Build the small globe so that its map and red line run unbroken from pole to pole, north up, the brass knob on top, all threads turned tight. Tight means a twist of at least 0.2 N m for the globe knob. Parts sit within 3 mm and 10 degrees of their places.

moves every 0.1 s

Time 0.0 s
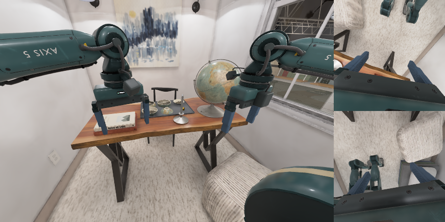C528 R557552327500600499590501545110e618513286 L469550323499600500411499455110e417508271 E474528

hold
L499500499499496500500
L497499496498489499500
L493497493497480497500
L491496490495471496500
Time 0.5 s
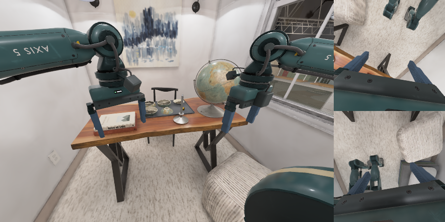C528 R557552327500600499590501545110e618513286 L467549321503600497423500436110e415508270 E474528

L490496489494465495500
L489495489495462494500
L488495489496460493500e477494480
L488495489497460492500
L489495490498460492500
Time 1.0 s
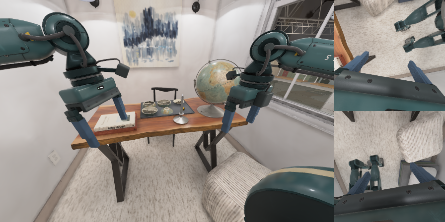C528 R557552327500600499590501545110e618513286 L461547314519598498487500401110e404506261 E474528

L489495491499460492500
L488495491500460492500
L487494491502460492500e478492465
L487495492503460492500e482490463
L487495493504460493500e485490464
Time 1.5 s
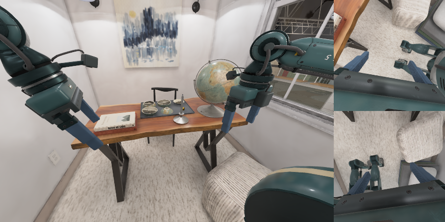C528 R557551327500600499590501545110e618513286 L455544310528594521560500420110e392502244 E474528

L486495493505462494500e489490466
L486495493505465495500e494489469
L489496495504472496500
L492497497503480498500
L495499498502489499500
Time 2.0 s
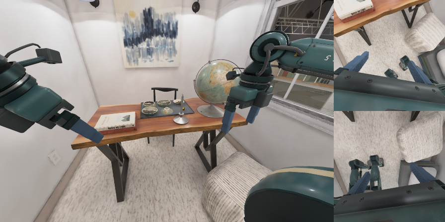C528 R557552327500600499590501545110e618513286 L449542307518589542592500461110e389497229 E474528

L498500499501496500500
L500500500
hold
hold
B502501497
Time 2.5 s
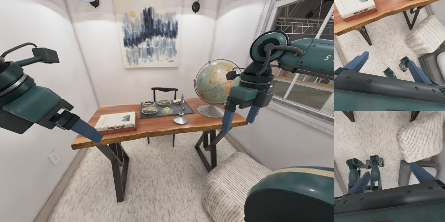C528 R557552327500600499590501545110e618513286 L449542307517589542593500463110e389497228 E474528

B508502490
B516503480
B524505470
B531507460
B537508452
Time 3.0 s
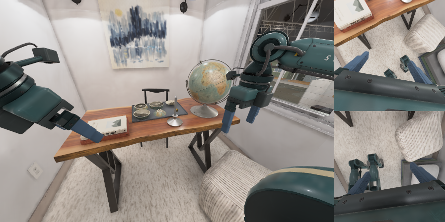C528 R557552327500600499590501545110e618513286 L449542307517589542593500462110e390497224 E474528

B543509444
B549509438
B554510432
B557510428
B559510424
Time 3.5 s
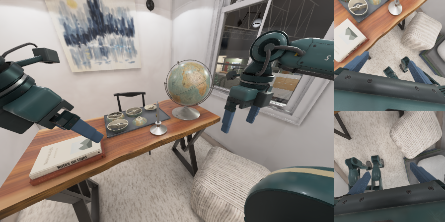C528 R557552327500600499590501545110e618513287 L449542307517589542593500462110e391497222 E474528

B561511422
B561511421
B560510422
B559510424
B557510427
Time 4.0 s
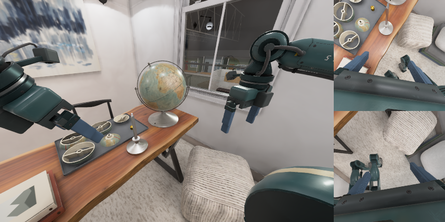C528 R557552327499600499590501545110e618513286 L449542307517589542593500462110e391497222 E474528

B553510432
B548509438
B543509445
B537508452
B531506460
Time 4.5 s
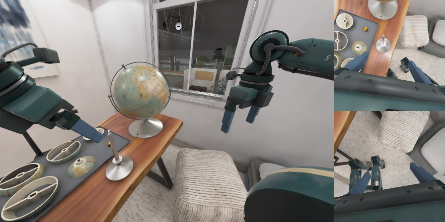C528 R557552327500600499590501545110e618513286 L449542307517589542593500462110e390497225 E474528

B524505469
B516504479
B508502490
hold
hold
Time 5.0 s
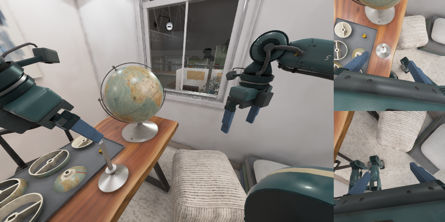C528 R557552327500600499590501545110e618513286 L449542307517589542593500462110e389497228 E474528

hold
hold
hold
E508502
E532506
E564512
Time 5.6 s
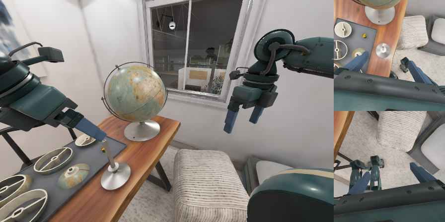C528 R561552324500600499591501541110e620513281 L452542309519589541591500459110e389497233 E477528

E594517
E610520
E607520
E585516
E552510
